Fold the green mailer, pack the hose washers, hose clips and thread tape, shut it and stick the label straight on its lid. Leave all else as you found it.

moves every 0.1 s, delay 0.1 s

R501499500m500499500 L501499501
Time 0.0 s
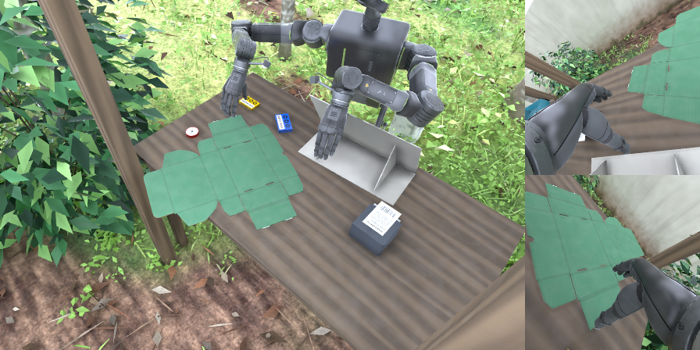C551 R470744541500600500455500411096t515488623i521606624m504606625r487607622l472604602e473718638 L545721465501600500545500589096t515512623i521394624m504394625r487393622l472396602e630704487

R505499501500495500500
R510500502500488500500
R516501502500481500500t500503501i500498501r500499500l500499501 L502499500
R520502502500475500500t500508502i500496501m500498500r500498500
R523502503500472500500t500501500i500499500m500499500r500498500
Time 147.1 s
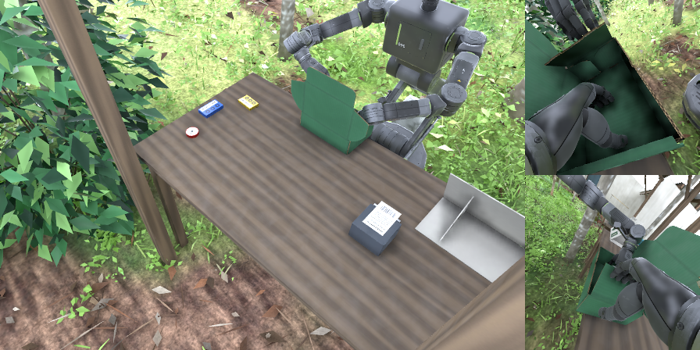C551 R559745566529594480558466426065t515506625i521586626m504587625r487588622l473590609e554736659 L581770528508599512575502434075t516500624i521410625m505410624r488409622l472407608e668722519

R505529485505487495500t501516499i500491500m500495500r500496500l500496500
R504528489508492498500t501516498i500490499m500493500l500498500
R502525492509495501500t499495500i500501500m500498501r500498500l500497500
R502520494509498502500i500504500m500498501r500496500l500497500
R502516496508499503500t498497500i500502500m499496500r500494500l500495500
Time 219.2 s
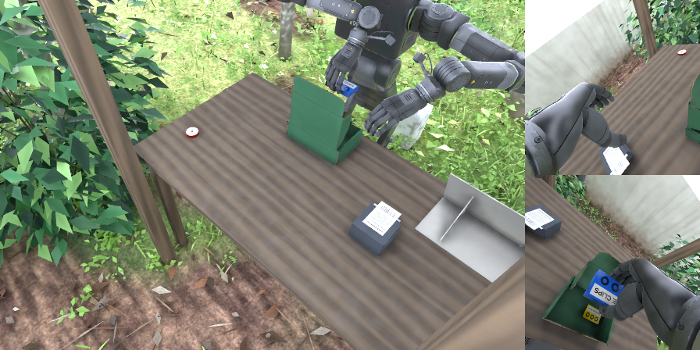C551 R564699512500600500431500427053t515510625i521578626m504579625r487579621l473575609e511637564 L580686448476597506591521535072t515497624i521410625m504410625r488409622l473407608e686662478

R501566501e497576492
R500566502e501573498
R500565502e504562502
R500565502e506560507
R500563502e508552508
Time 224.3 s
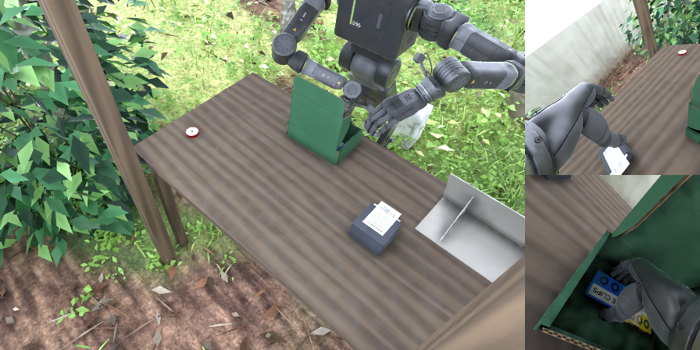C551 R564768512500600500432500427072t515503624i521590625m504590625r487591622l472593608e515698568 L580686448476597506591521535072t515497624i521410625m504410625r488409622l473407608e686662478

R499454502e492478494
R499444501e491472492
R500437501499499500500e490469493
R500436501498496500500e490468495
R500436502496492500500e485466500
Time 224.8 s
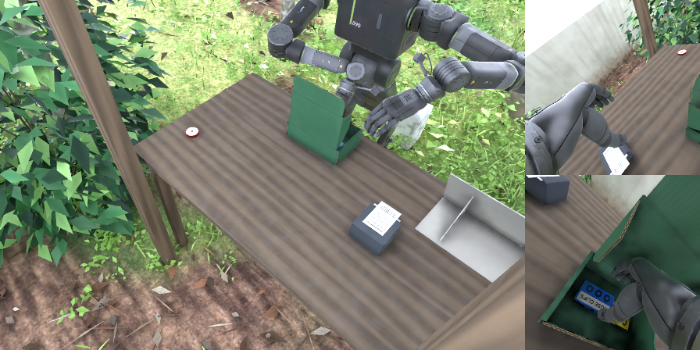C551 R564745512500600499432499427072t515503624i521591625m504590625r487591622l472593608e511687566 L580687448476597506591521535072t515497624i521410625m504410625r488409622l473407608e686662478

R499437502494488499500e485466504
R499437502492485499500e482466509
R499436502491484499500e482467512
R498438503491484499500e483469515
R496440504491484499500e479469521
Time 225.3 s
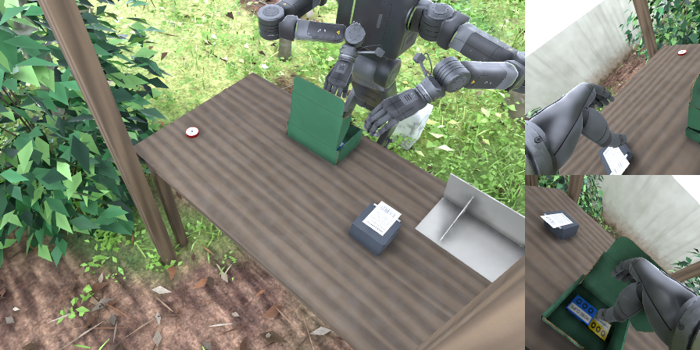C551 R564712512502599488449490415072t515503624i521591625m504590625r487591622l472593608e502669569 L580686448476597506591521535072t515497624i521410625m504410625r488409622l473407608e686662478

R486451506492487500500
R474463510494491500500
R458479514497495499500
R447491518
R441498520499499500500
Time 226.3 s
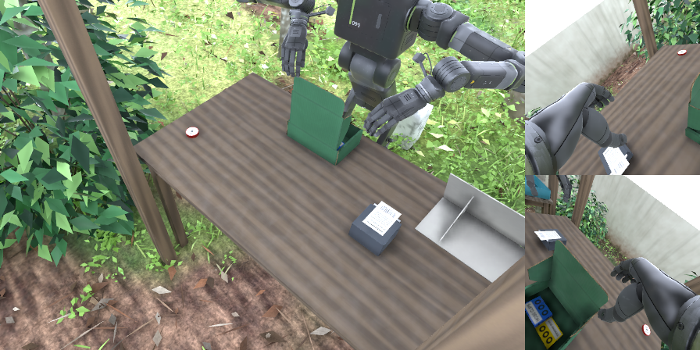C551 R524690525507597476468480408072t515503624i521591625m504590625r487591622l472593608e480662621 L580686448476597506591521535072t515497624i521410625m504410625r488409622l473407608e686662478

R439500520
R442500519
R450499516
R459499513
R476499508
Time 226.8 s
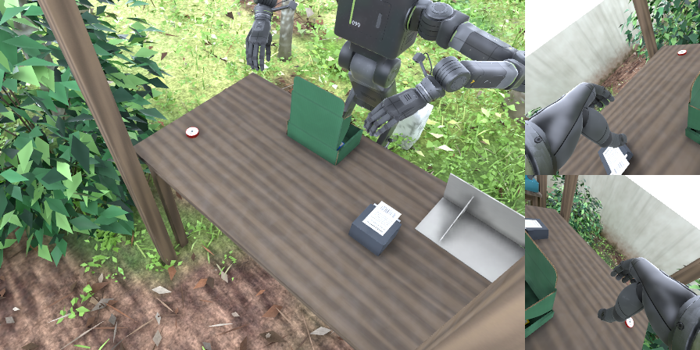C551 R494690535507597476468480408072t515503624i521591625m504590625r487591622l472593608e483663645 L580686448476597506591521535072t515497624i521410625m504410625r488409622l473407608e686662478

hold
hold
hold
hold
hold
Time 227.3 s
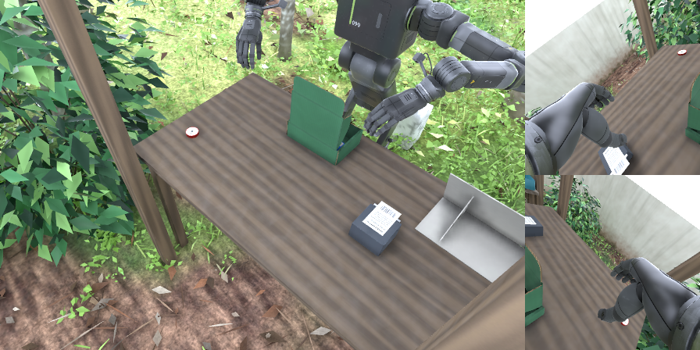C551 R488690537507597476468480408072t515503624i521591625m504590625r487591622l472593608e483663648 L580686448476597506591521535072t515497624i521410625m504410625r488409622l473407608e686662478

R501500501
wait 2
R500499500
hold
B501499500
B507493500
B517482500
B528472500
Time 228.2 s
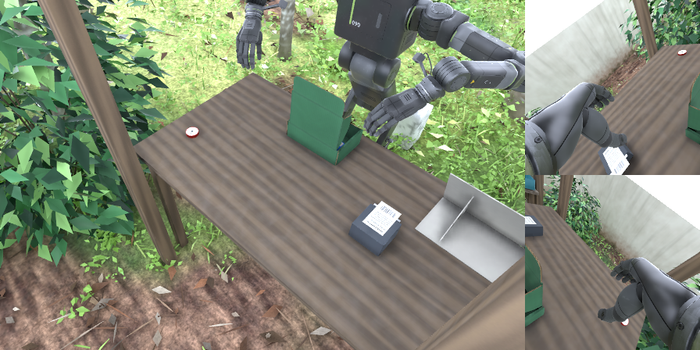C551 R488689537506597476468480408072t515503624i521591625m504590625r487591622l472593608e482663648 L580686448475597506591521535072t515497624i521410625m504410625r488409622l473407608e685662478

B534466500
B533466499
B527472500
B516484500
hold
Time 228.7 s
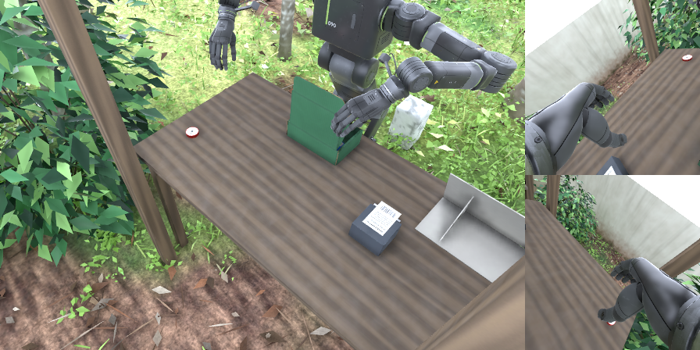C551 R462691537507597476467480408072t515503624i521591625m504590625r487591622l472593608e460663648 L554687448477597506592520535072t515497624i521410625m504410625r488409622l473407608e663662478

hold
hold
hold
hold
hold
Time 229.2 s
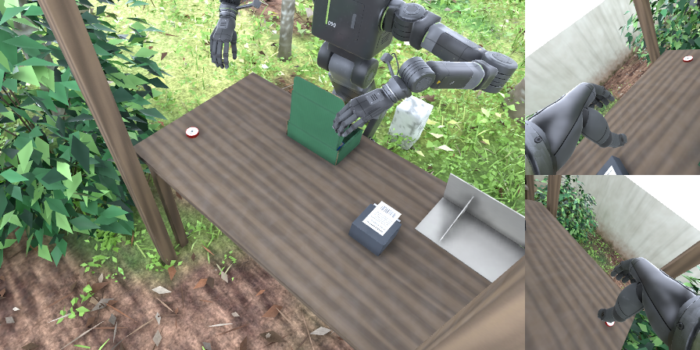C551 R465689537506597476468479408072t515503624i521591625m504590625r487591622l472593608e459663648 L557686448475597506591521535072t515497624i521410625m504410625r488409622l473407608e662662478

hold
hold
hold
R494511500501504500500m500501500r500501500
R482525498503508500500t500499500i500501500l500501500 L500499501
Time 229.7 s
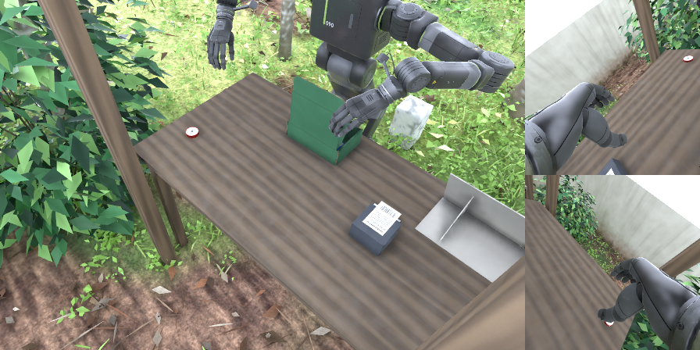C551 R463690537507597476467480408072t515503624i521591625m504590625r487591622l472593608e458663648 L555686448476597506591521535072t515497624i521410625m504410625r488409622l473407608e661662478

R473538497505511499500m500501500r500501500
R469544496505513500500t500498500i500502500m500501500r500501500l500502499
R467548496505515500500t500499500i500501500m500501500r500501500l500502499
R467548497505515500500t500499500i500501500m500502500r500502500
R468547497505515500500t500499500i500501500
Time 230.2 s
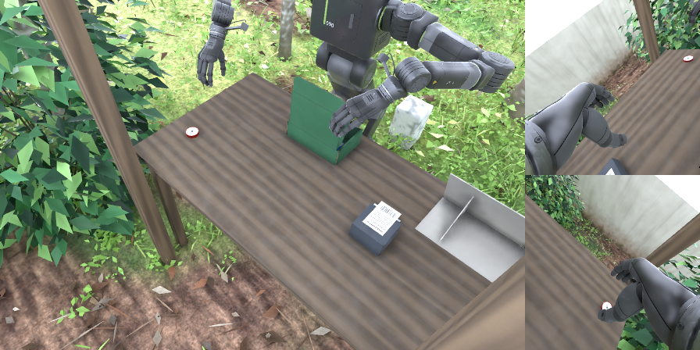C551 R450709535503598483450487415075t515501624i521592625m504592625r487592622l473592608e458669643 L555686448476597506591521535072t515497624i521410625m504410625r488409622l473407608e661662478

R468547496506515501500l499504499e498513479
R467547496506515501500t500499500i500501500
R467546496505515501500t500499500i500502500m500501500r500501500
R468547496505514500500t500499500i500501500
R468546496505514500500t500499500i500501500m500501500r500501500l500501500
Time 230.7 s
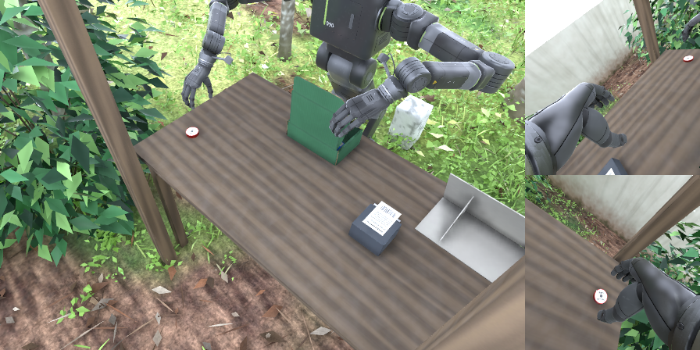C551 R433734533500600493429495430078t515500624i521594625m504593625r487594622l472595607e457677633 L555686448476597506591521535072t515497624i521410625m504410625r488409622l473407608e661662478

R472540497505513501500r500501500
R478531498503510501500
R487517499502506501500
hold
hold
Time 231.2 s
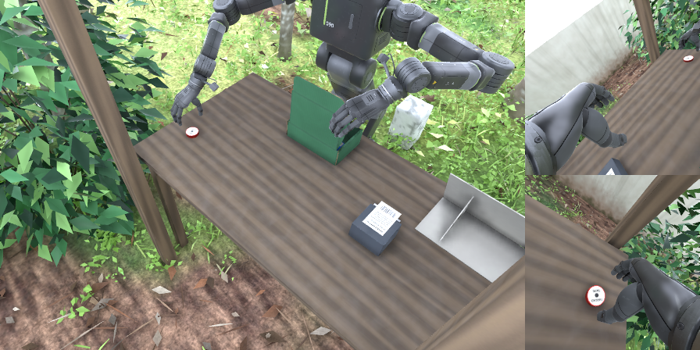C551 R420752532500600500417500445080t515499624i521595625m504594625r487595622l473595607e459685621 L555687448476597506591521535072t515497624i521410625m504410625r488409622l473407608e661662478

hold
R500499501
hold
hold
R499499501
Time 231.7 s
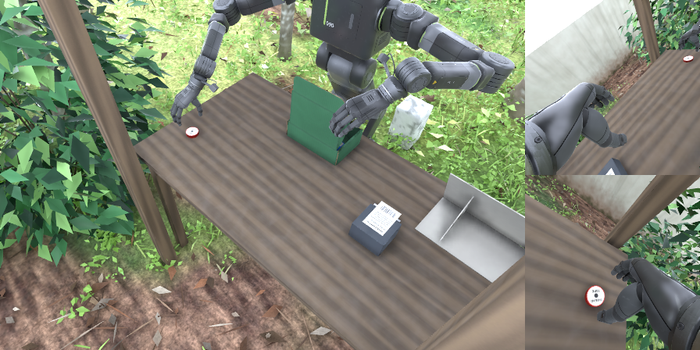C551 R420752532499600500417500445080t515499624i521595625m504594625r487595622l473595607e459685621 L555686448476597506591521535072t515497624i521410625m504410625r488409622l473407608e661662478

hold
R500499501
hold
hold
R500513500e502504496
R500527500e504509492
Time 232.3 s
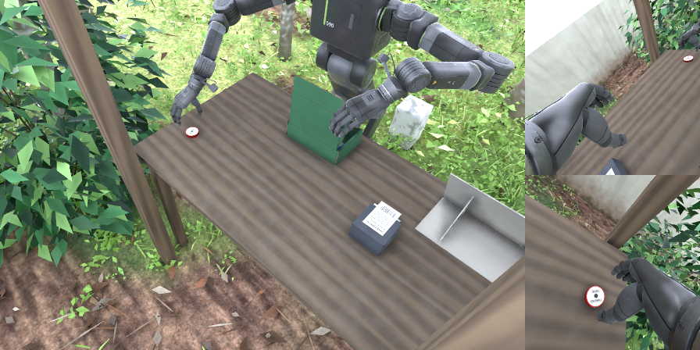C551 R420753532499600500417500445080t515499624i521595625m504594625r487595622l473595607e459685621 L555686448476597506591521535072t515497624i521410625m504410625r488409622l473407608e661662478

R500534500500500499500
R500533500
R500527501
R501519502
R500509502
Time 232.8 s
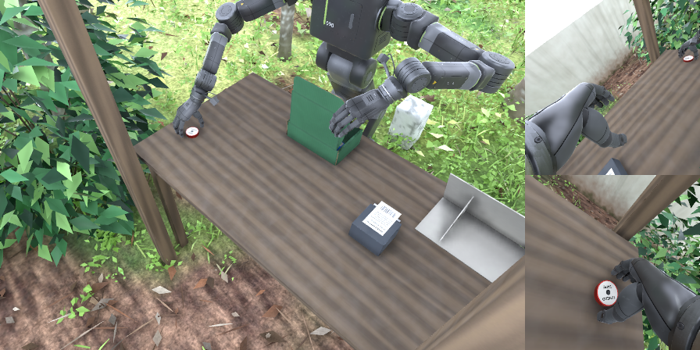C551 R419769532501600500417501445080t515499624i521595625m504594625r487595622l473595607e462691616 L555687448476597506591521535072t515497624i521410625m504410625r488409622l473407608e661662478

hold
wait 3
Rt500503500i500497500m500497500r500497500l500497501
Rt500505500i500495500m500495500r500495500l500495502
Rt500505500i500495500m500495500r500495500l500494502
Rt500505500i500495500m500495500r500495500l499495500
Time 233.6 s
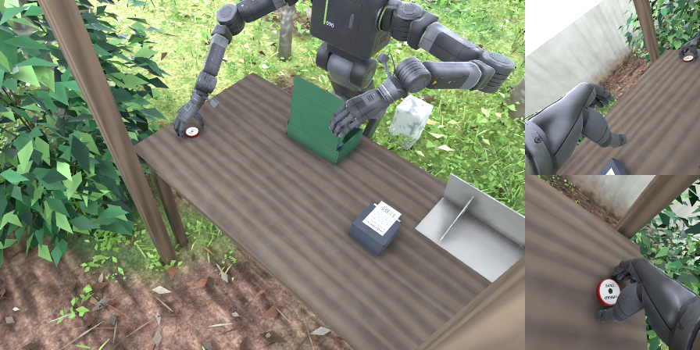C551 R420770532500600500417500445075t515502624i521592625m504592625r487592622l473590609e462693616 L555686448476597506591521535072t515497624i521410625m504410625r488409622l473407608e661662478

Rt500505500i500495500m500495500r500495500
Rt500505500i500495500m500495500r500495500l500497500
Rt500505500i500495500m500495500r500495500l500495500
Rt500505500i500495500m500495500r500495500l500494500
Rt500505500i500495500m500495500r500495500
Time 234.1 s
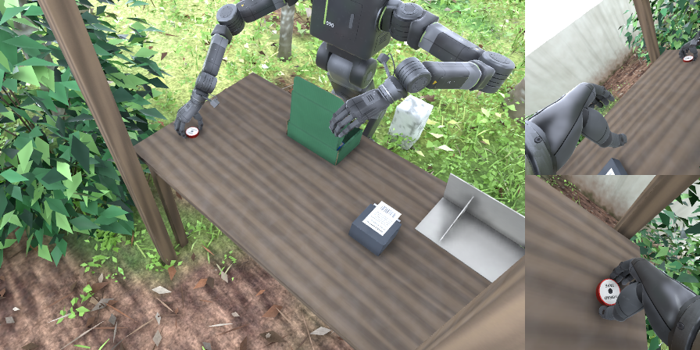C551 R419770532500600500417500445059t515509624i521584625m504584625r487585622l473583609e462693616 L555686448476597506591521535072t515497624i521410625m504410625r488409622l473407608e661662478

Rt500504500i500495500m500495500r500495500l500495500
Rt500504500i500495500m500495500r500495500l500495500
Rt500499500i500499500m500495500r500495500l500495500
Rt500501500m500499500r500495500l500499500
Rt500507500i500497500r500496500
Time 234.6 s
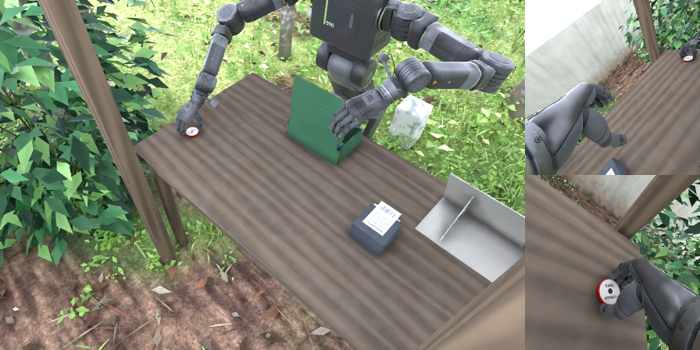C551 R419770532500600500417500445050t515512624i521578626m504577626r487577622l473574609e462693616 L555686448476597506591521535072t515497624i521410625m504410625r488409622l473407608e661662478

Rt501513499i500494499m500499499
Rt501516498i500492499m500496499
Rt501514498
Rt501515498i500490499m501494499r500498500l500498500
hold
Ri499490499
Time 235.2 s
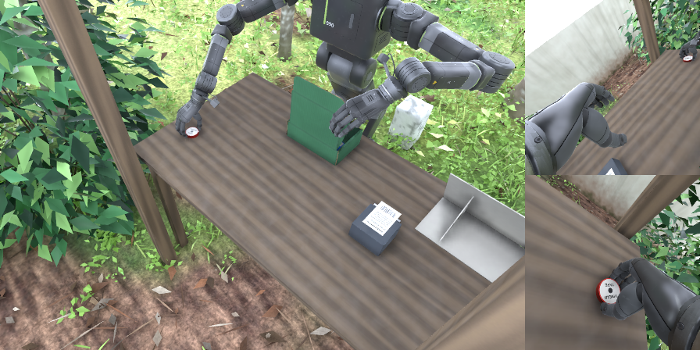C551 R420770532500600500417500445047t515515624i522578625m504577625r487572622l473574609e462693616 L555687448476597506591521535072t515497624i521410625m504410625r488409622l473407608e661662478

hold
R500496501
R500482501
R500465500
R501448500e490476512
R501439502e489471513
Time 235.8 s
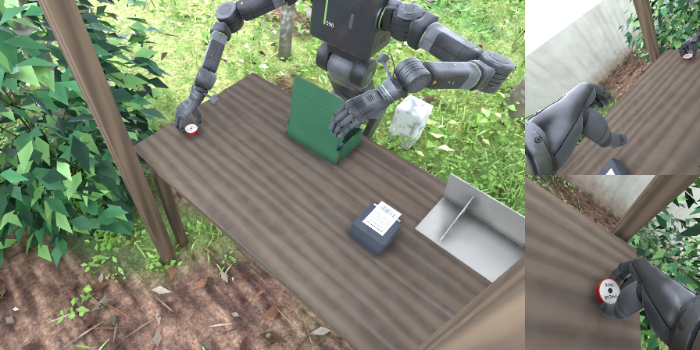C551 R419763531500600500416500445047t515515624i521578626m504577625r487571622l473573609e461690618 L555687448476597506591521535072t515497624i521410625m504410625r488409622l473407608e661662478

R500434502e490469511
R500434501
R500433500
R501434501
R501433501
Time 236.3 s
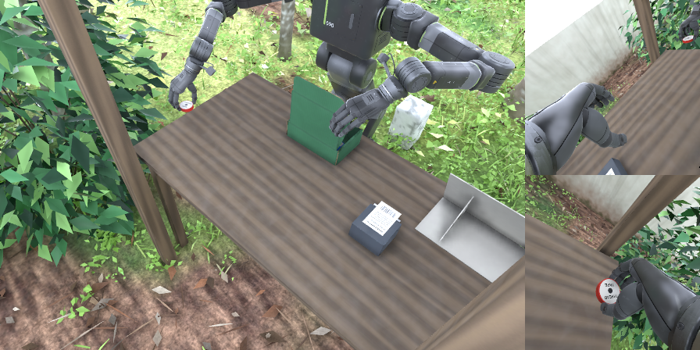C551 R419731532500600500416500445047t515515624i521578626m504577625r487571622l473573609e457676623 L555686448476597506591521535072t515497624i521410625m504410625r488409622l473407608e661662478

R500432502e497472501
R500433502e498472499
R501435501e499473495
R505439500e500475494
R511443499500499500500
